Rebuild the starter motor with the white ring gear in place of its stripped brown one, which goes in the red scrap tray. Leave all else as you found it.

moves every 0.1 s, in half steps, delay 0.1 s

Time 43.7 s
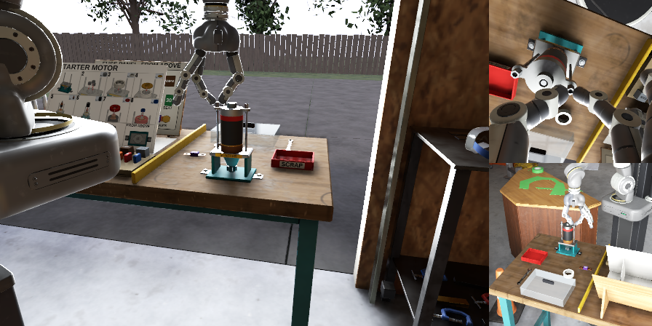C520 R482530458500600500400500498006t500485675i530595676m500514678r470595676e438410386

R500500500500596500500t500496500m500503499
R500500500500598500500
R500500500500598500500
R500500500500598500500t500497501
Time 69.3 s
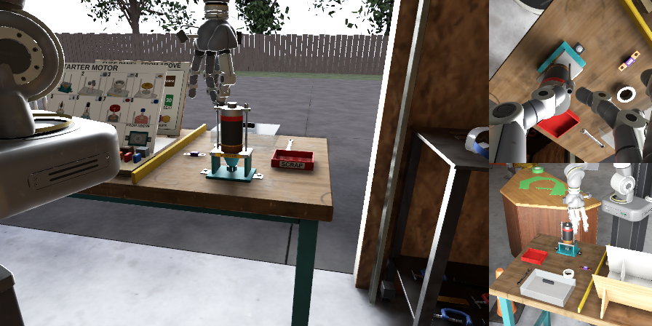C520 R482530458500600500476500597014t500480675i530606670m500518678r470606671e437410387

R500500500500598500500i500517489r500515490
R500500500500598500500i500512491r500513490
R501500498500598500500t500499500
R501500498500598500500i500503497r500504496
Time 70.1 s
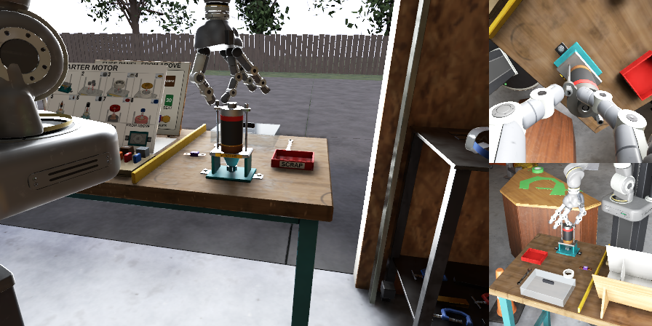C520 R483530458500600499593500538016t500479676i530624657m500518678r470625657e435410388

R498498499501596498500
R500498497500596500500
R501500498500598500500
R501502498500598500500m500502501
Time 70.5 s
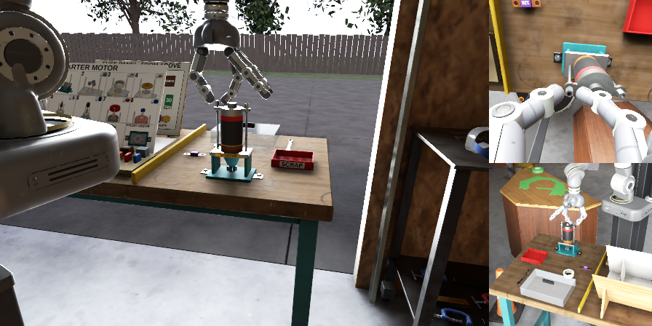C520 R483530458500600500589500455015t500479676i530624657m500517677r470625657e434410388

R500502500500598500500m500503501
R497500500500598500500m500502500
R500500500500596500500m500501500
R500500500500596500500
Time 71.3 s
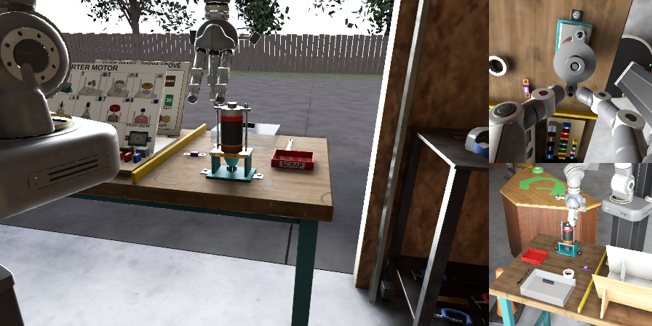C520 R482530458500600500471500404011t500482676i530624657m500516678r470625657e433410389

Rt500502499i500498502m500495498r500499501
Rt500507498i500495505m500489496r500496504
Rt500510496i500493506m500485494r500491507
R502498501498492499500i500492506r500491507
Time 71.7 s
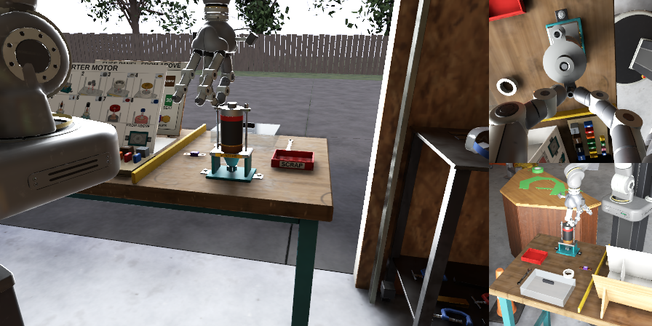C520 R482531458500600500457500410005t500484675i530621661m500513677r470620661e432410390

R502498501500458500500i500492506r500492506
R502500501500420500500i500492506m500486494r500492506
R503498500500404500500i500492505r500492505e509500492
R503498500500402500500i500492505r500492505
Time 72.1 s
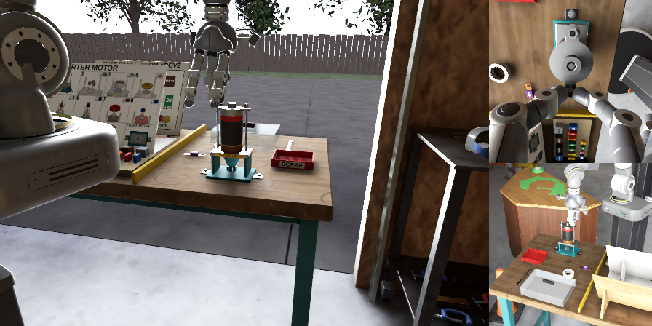C520 R482531458500600500506500400005t500485675i530610668m500513677r470610668e434410389

R503498500500402500500i500492505r500492505
R502498501500402500500i500492505r500492505
R502500501502402501500i500492505r500493504
R503500500502402501500
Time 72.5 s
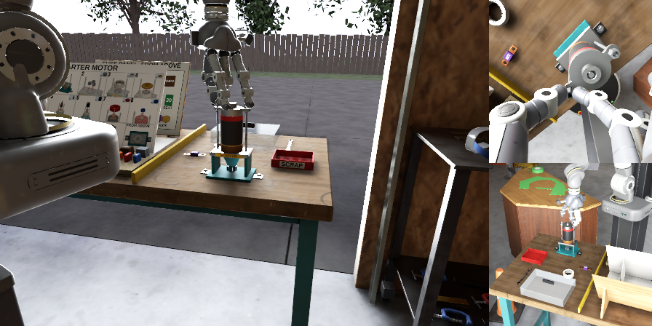C520 R482531458500600500573500432005t500484675i530601674m500512677r470601674e435410388

R503498500500402500500
R502498501500402500500
R502500501500402500500i500501499m500488495r500498500
R503498500500402500500
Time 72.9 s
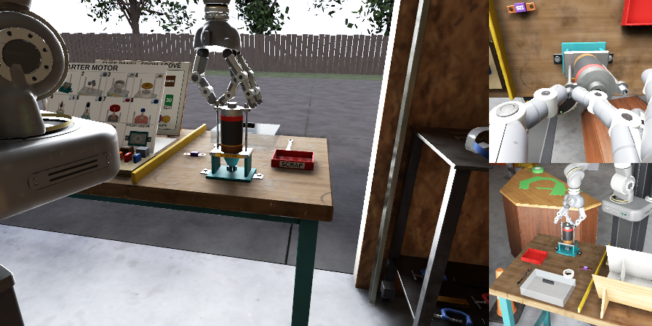C520 R482531458500600500600500491005t500484675i530598676m500512677r470599675e435410388

R502498501500402500500i500500499r500498501
R502500501500402500500i500498501r500498501
R503500500500402500500i500497501
R503498500500402500500
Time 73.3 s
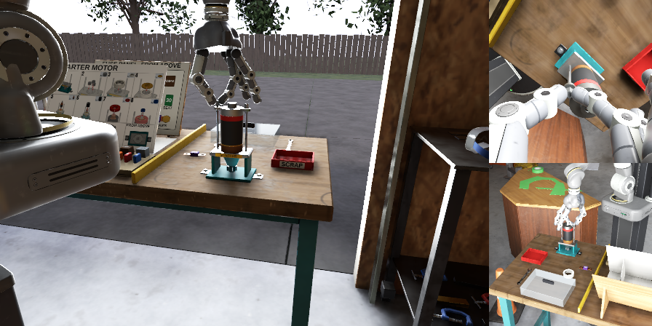C520 R482531458500600500572500569005t500483675i530597675m500512677r470595676e436411388

R502498501500402500500
R503500500500402500500
R503500500500402500500
R502498501500402500500
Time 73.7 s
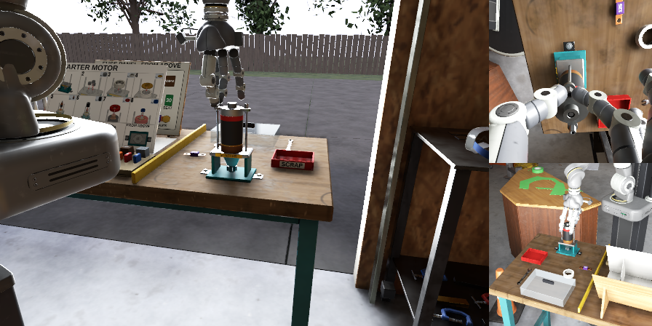C520 R482531458500600500504500600005t500483675i530595676m500512677r470595676e436411387

R502498501500402500500
R504500501500402500500
R503500500500402500500
R503498500500402500500
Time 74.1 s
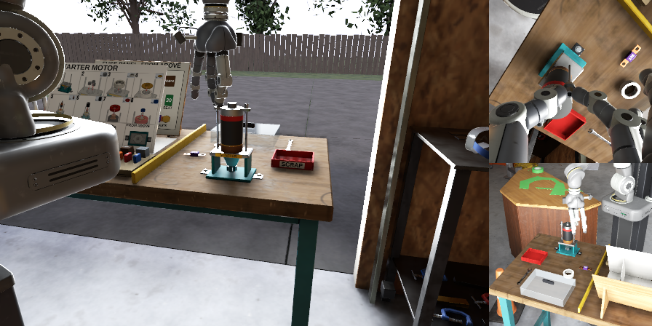C520 R482531458500600500434500575005t500484675i530595676m500512677r470595676e437411386

R503498502500402500500
R503500502500404500500e512500494
R502500501500402500500
R502498501500422500500t500505498i500499500m500493497
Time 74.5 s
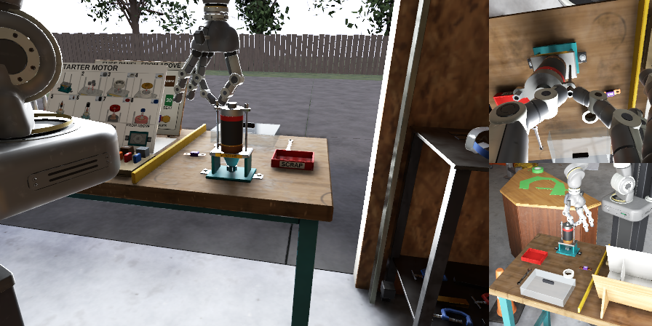C520 R482531458500600500400500510005t500485675i530595676m500513678r470595676e439411385

R502496501500462500500t500499500i500499500m500499500
R502494501501508498500t500498500i500501500m500501500
R500496503501558498500t500497500i500501500m500501499
R500498500500588500500t500496500m500502499
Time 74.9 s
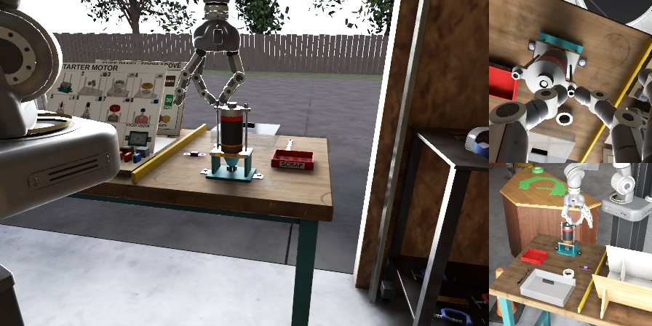C520 R482530458500600500401500513009t500483675i530596676m500515678r470595676e438410385

R502500501499596502500t500497500
R500500500500598500500
R500502500500598500500
R500500500500596500500i500505497m500501500r500505497
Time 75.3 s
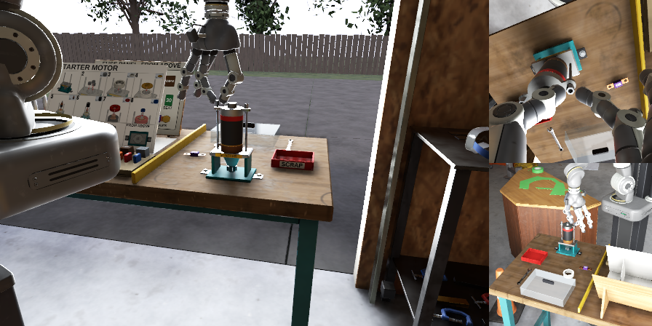C520 R482530458500600500436500577013t500481675i530596676m500517678r470595676e437410386

R500500500500596500500t500499501i500516491r500516491
R500500500500596500500t500498501i500517490m500502501r500517491
R500500500500596500500i500516490r500516490
R501500498500598500500i500513491m500501500r500514490
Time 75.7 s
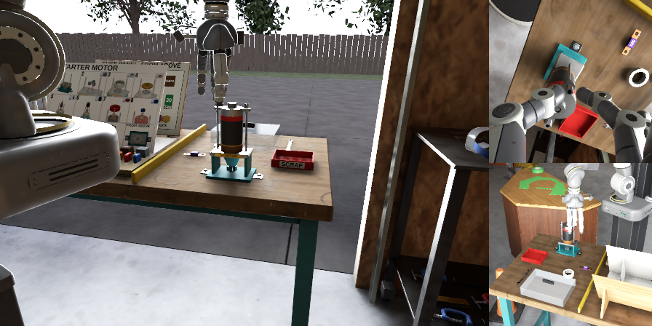C520 R483530458500600500496500600015t500480676i530611668m500518678r470610668e437410387

R501500498500598500500i500511492r500512491
R500500500500596500500i500507494
R500500500500596500500
R500500500500596500500t500501500i500501499m500499500r500502498
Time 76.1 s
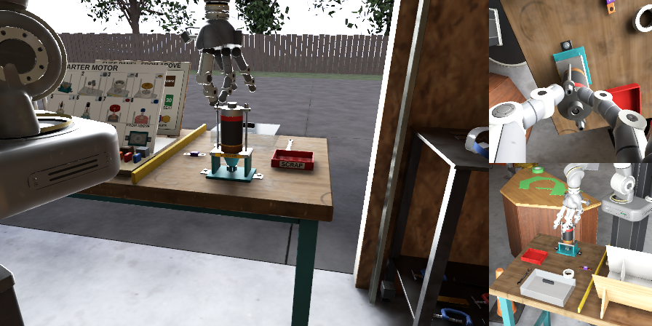C520 R483530458500600499565500576016t500479676i530622659m500519678r470623658e436410388

R501502498501596498500t500505500m500496500
R501504498501596498500
R500504500500570500500t500499500m500496500
R502502501500530500500t500502499m500499499
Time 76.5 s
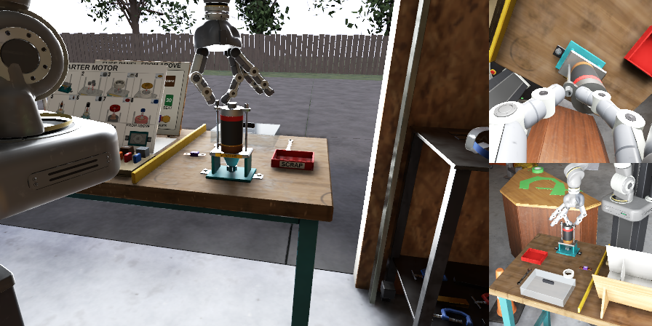C520 R483530458500600500599500514011t500481676i530622659m500515678r470625657e435410388

Rt500505498i500500499m500495498r500496503
Rt500509497i500496503m500490496r500493506
R500500500t500510496i500493506m500489495r500493506
Rt500510496i500494505m500490496r500492506
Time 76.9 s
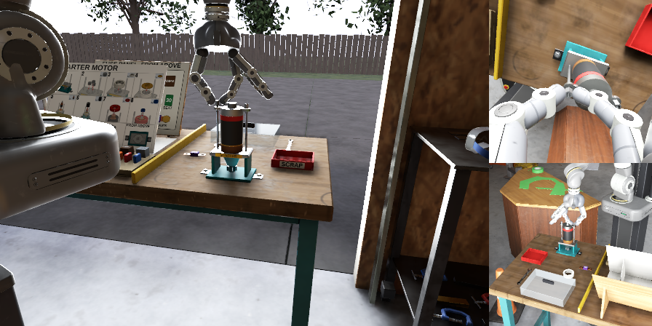C520 R483531458500600500600500507006t500482676i530615665m500511676r470619662e435410388

R500500500500474500500i500495504r500492506
R500500500500434500500i500495503r500492506
R502500501500410500500m500490496r500492505
R502498501500404500500t500509497i500497502r500492505
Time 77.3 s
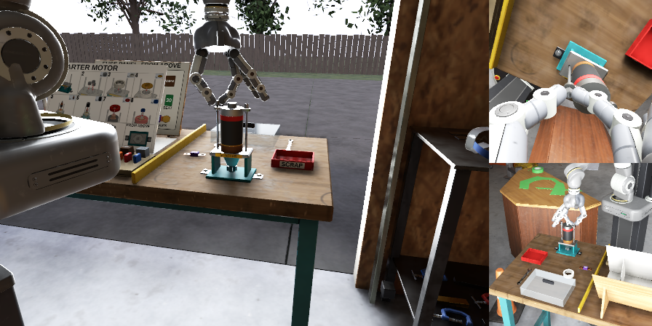C520 R482531458500600500592500539005t500483675i530609669m500511676r470611668e435410388

R502498501500404500500i500494503r500492505
R502498501500404500500r500492505
R500498500500404500500
R500498500500406500500i500495503
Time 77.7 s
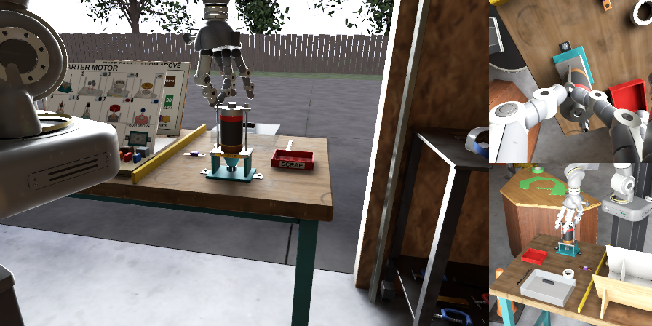C520 R482530458500600500541500591005t500483676i530603673m500511676r470601674e436410387

R500498500500406500500i500494503e511500493
R502498501500404500500
R503498500500406500500
R500498500500406500500i500497501
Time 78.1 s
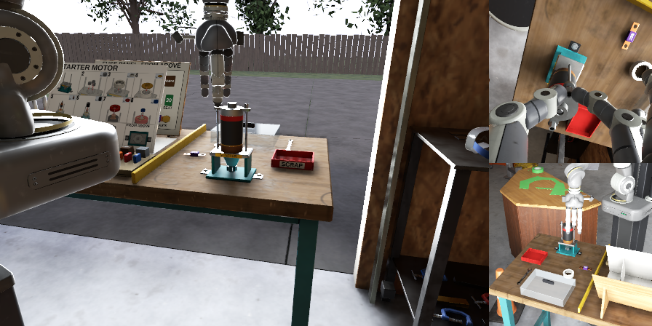C520 R482530458500600500461500592005t500483675i530597676m500512676r470599675e437410386

R502498501500404500500
R500498500500404500500
R498496499500418500500
R498488499498454499500
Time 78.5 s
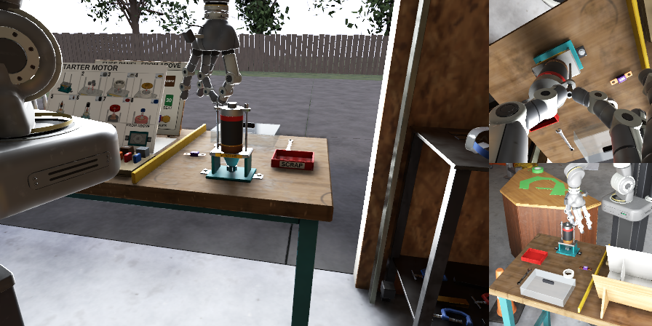C520 R482529458500600500411500545005t500483675i530595676m500512676r470599675e438410385

R500484500
hold
R500498500
hold
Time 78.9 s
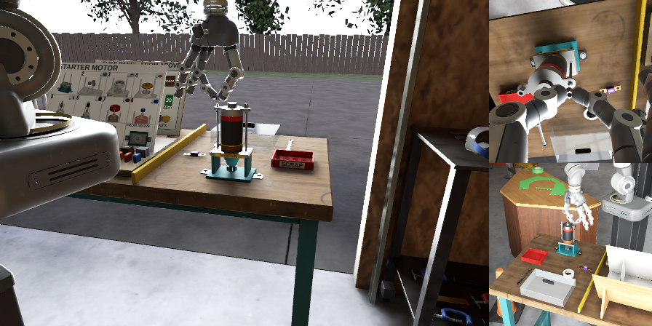C520 R482527458501600500408501540005t500483675i530595676m500512676r470599675e437410385

hold
R500484500
R499470502500506500500
R499470512500532500500
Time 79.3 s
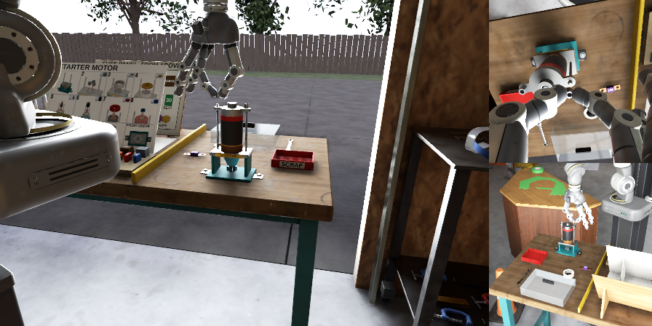C520 R482523458501600500411501545005t500483675i530594676m500512676r470599675e435409384

R497480523499560502500
R497502530499576502500
R495522532500580500500
R495532532501582498500
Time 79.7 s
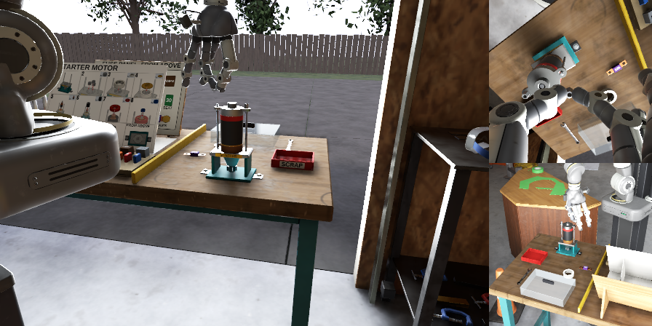C520 R481524464500600499443501582005t500483675i530595676m500512676r470599675e438411387

R495532532501584498500
R495532532502584501500
R495532532502584501500
R495532532501586498500
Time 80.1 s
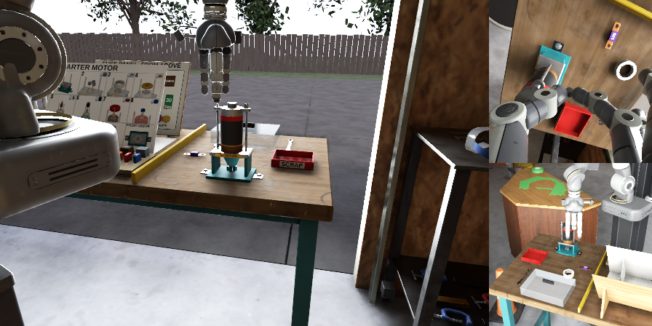C520 R480531471499600499505501600005t500483675i530595676m500512676r470599675e443413395

R494534534501586498500
R494536534501588498500
R495548532500584500500
R495568529502576501500
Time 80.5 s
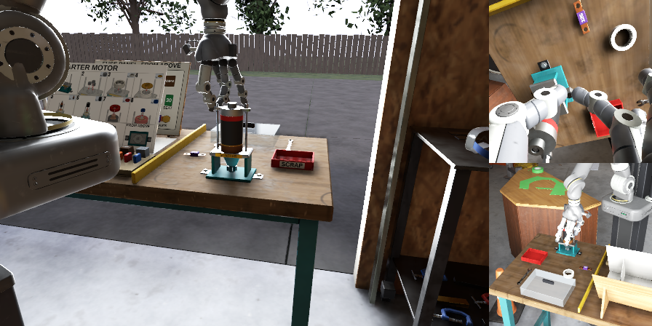C520 R479542480500600499571501571005t500483675i530595676m500512676r470599675e445417404

R496586522503556500500
R498594509501528498500e528532542
R499596502
R500594497503502500500
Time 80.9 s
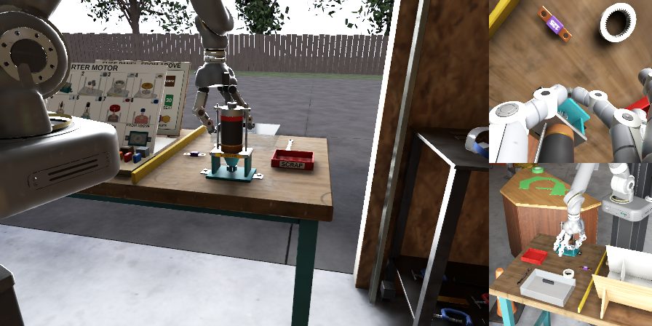C520 R479563482500600499583501555005t500483675i530595676m500512676r470599675e451425415

R498582499503500500500
R498560499
R501540498
R501526498
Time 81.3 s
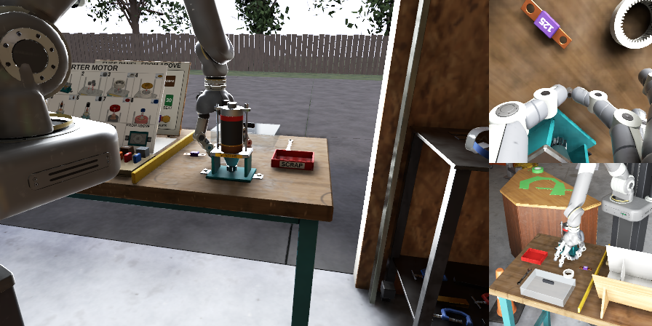C520 R479575482500600500583501555005t500483675i530595676m500512676r470599675e455431421

R498516499
hold
hold
Rt500506498m500491497
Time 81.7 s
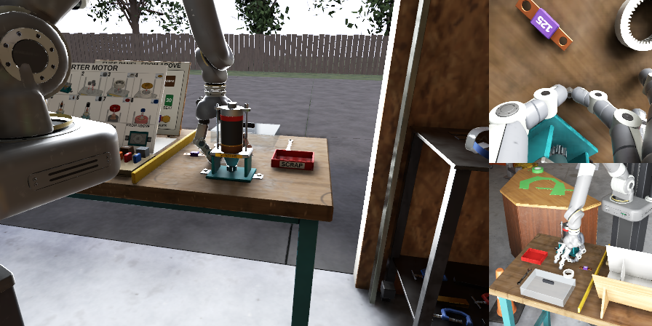C520 R479577482500600500583500555005t500484675i530595676m500512676r470599675e456432422

Rt500502499m500496499
Rt500499500m500501500
Rt500498500m500502500
Rt500497500m500503500
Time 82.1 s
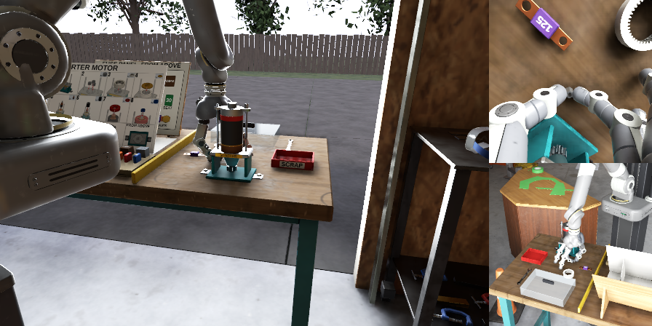C520 R479577482500600500583500555009t500482676i530595676m500514677r470599675e456432422

hold
hold
Rt500498500i500515492m500503500r500512492
R500498500i500517491r500515491
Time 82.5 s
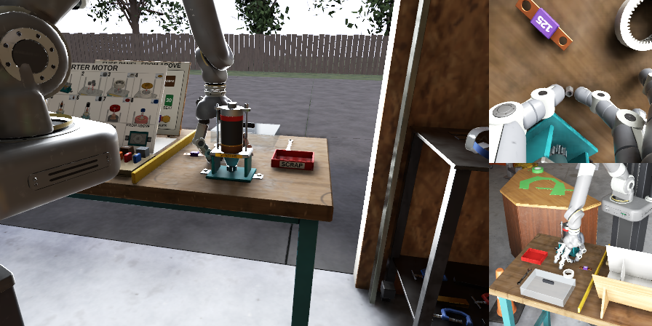C520 R479577482500600500583500555013t500480676i530598675m500516677r470601674e456432422

R500486500i500517490m500503501r500516489
R500468500i500516489m500502501r500515489
R501444498i500513490r500511491
R501422498i500509492
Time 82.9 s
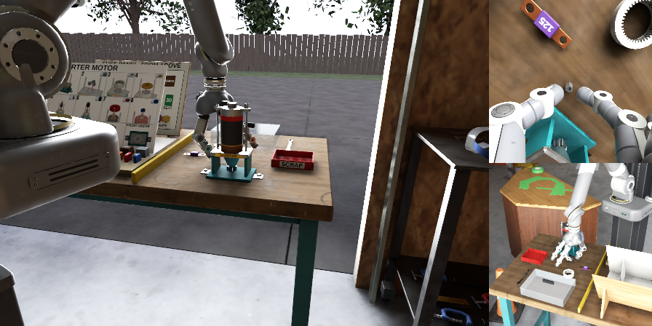C520 R479567482500600500583500555017t500479676i530621660m500519678r470622659e454428419

R500398500m500501500r500503497
R499380502
R500372500499502502500i500503497r500501499
R502376497499510502500i500506495m500499500
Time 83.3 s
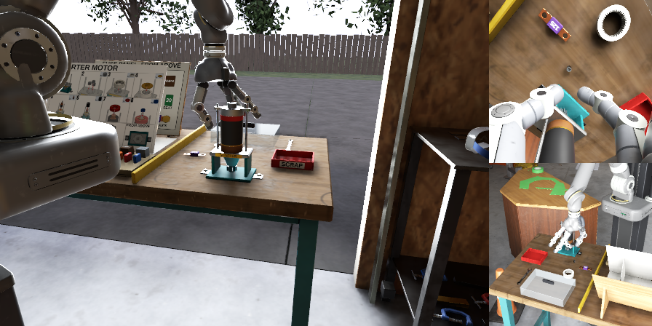C520 R479544482500600501584499555018t500479676i530619662m500519678r470624657e446419407

R511398486497540500500
R521426476497576500500i500505496
R525458471499594502500i500503497
R527480468499600502500i500501499
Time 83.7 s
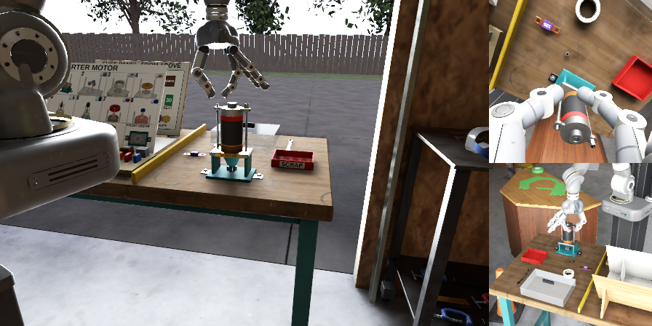C520 R483527477500600500600500508017t500479676i530624658m500518678r470624657e439414399

R527488465499600502500m500501500
R526490467500600500500
R527490465498602499500
R527490465498602499500
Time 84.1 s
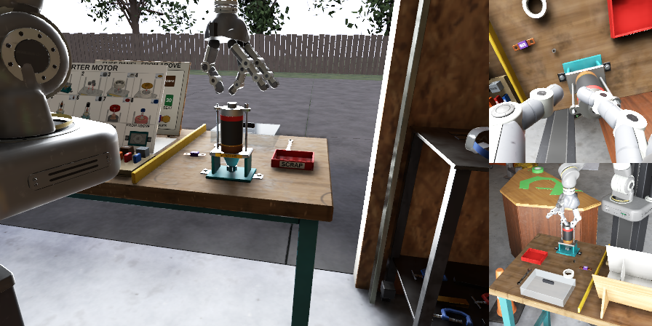C520 R489525469500600500576500435017t500479676i530625657m500519678r470624657e437413397

R527490468500600500500
R529490466500600500500
R527490465500600500500
R526490467500600500500
